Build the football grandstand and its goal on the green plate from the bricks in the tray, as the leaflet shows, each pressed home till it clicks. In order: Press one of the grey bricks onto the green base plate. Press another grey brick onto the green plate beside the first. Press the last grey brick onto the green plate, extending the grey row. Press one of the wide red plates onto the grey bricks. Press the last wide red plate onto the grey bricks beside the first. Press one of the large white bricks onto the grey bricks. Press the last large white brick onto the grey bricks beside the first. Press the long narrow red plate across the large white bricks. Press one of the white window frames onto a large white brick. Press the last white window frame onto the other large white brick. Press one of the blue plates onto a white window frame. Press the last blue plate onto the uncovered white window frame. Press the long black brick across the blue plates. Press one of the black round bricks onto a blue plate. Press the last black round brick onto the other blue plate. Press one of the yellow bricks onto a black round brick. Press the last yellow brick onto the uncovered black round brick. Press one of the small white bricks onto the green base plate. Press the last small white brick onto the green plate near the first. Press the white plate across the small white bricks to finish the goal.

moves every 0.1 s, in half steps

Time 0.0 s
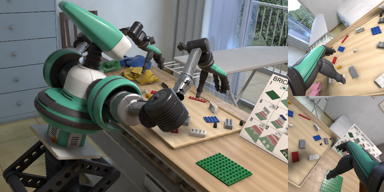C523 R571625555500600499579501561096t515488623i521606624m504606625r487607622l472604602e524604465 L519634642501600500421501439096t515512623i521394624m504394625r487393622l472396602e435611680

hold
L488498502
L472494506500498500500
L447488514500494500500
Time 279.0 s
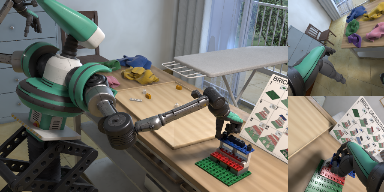C523 R587661533504600500578497562012t517527607i518564608m506545564r490542557l478541552e490639495 L358611703500600500465500406096t515512623i521394624m504394625r487393622l472396602e311630649

Rt500501500m500498507r500498505l500498505
Ri500501500m500499507r500499503l500499503
Rm500500505r500497504l501498504
R499498498m500500503r500498504
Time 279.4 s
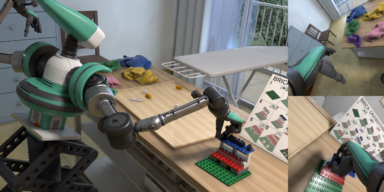C523 R587661533504600500578497562011t517528607i517566608m506543572r490540562l479539557e490639495 L358611703500600500465500406096t515512623i521394624m504394625r487393622l472396602e311630649

R499494498m500500502l501499503
R500492500r500500502l500500502
R501484502
R500474500r500501501
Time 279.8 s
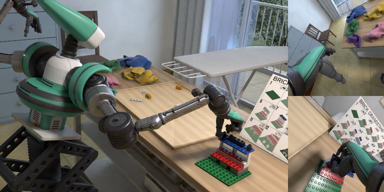C523 R587659533504600500578497562011t517528606i517566608m506543574r490540565l479539559e491638495 L358611703500600500465500406096t515512623i521394624m504394625r487393622l472396602e311630649

R500470500
R500476500
R500486500
hold
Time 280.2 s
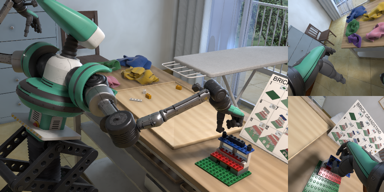C523 R587655533504600500578497562011t517528606i517566608m506543574r490540566l479539559e492638496 L358611703500600500465500406096t515512623i521394624m504394625r487393622l472396602e311630649

R500498500
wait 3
Ri500500501
Rt501495507i499507509m499501509
Rt501483516i499520516m499508528
Rt500469517i502532515m498533546
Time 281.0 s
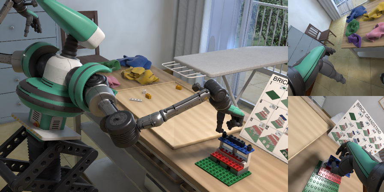C523 R587655533504600500578497562023t518522615i516575619m505544586r490540566l479539559e492637496 L358611703500600500465500406096t515512623i521394624m504394625r487393622l472396602e311630649

Rt498467509i506527507m501557540
Ri503516500m501554521
Rt498489498i504507498m501529503
Ri503503499m501512499
